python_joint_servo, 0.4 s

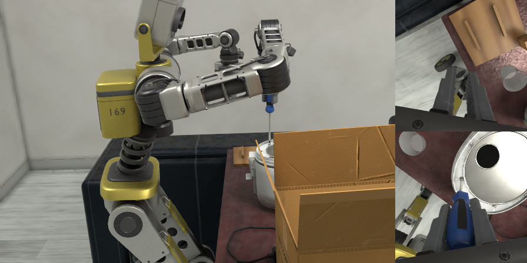R joints 101 8 -80 91 -77 100 -140, 380 42 322, -2 2 -100, 71 -70 -3, 24. L joints 96 96 -87 127 96 -98 74, 291 391 243, -1 0 -100, 69 -73 0, 15. Torso joints 395. Base. Camera 128 -1618 817, 1 94 -33, 100 -4 -7
right.servo_j([1.768, 0.134, -1.394, 1.586, -1.348, 1.745, -2.443])
right.gripper.move(0.024)
left.servo_j([1.682, 1.679, -1.512, 2.213, 1.668, -1.719, 1.299])
left.gripper.move(0.015)
torso.move(0.395)
base.move(0.000, 0.000, 0.000)

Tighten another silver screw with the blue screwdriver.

right.servo_j([1.757, 0.138, -1.401, 1.594, -1.358, 1.735, -2.443])
right.gripper.move(0.000)
left.servo_j([1.681, 1.677, -1.513, 2.211, 1.667, -1.718, 1.299])
